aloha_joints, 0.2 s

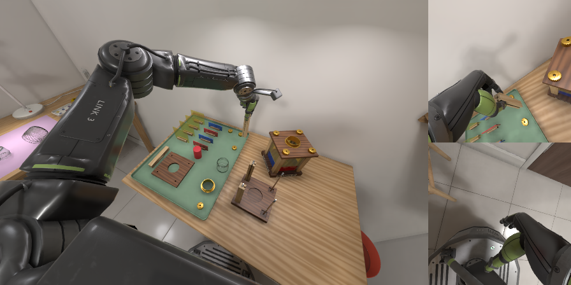R joints -35 13 -4 41 -92 9 -135, -63 -312 445, 37 52 -77, -38 -67 -64, 96, tips 15 -12 123, 21 106 124, 4 106 125, -13 107 122, -28 104 102. L joints 108 18 -115 78 80 -51 57, 621 44 1038, 0 0 -100, -98 20 0, 5, tips 13 -31 124, 16 -59 125, 6 -44 64, -10 -41 58, -22 -41 52. Torso joints 457. Base. Head 19 48. Camera 96 25 1424, 63 22 -74, 32 -95 0
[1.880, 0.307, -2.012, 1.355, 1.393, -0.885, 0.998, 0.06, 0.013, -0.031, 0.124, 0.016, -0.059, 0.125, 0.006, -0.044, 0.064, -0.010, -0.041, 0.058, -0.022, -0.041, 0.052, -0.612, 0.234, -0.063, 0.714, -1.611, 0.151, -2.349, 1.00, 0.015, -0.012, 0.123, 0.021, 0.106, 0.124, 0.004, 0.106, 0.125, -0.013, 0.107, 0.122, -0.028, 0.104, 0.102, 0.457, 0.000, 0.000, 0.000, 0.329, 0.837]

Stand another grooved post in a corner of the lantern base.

[1.934, 0.315, -1.998, 1.441, 1.451, -0.868, 0.913, 0.00, 0.020, -0.065, 0.109, 0.022, -0.027, 0.108, 0.006, -0.045, 0.063, -0.010, -0.042, 0.057, -0.022, -0.042, 0.051, -0.616, 0.238, -0.071, 0.722, -1.626, 0.148, -2.324, 1.00, 0.015, -0.012, 0.123, 0.021, 0.106, 0.124, 0.004, 0.106, 0.125, -0.013, 0.107, 0.122, -0.028, 0.104, 0.102, 0.456, 0.000, 0.000, 0.000, 0.328, 0.837]
